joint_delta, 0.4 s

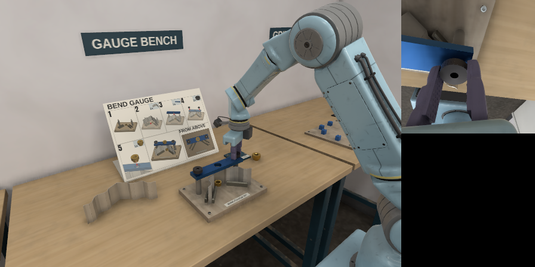R joints -30 28 -33 107 3 60 128, 530 43 113, 0 0 -100, 40 -92 0, 29. Torso joints 473. Camera -10 550 492, 77 -51 -39, -56 -83 -3

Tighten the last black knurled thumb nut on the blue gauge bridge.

R449511430512537513697471
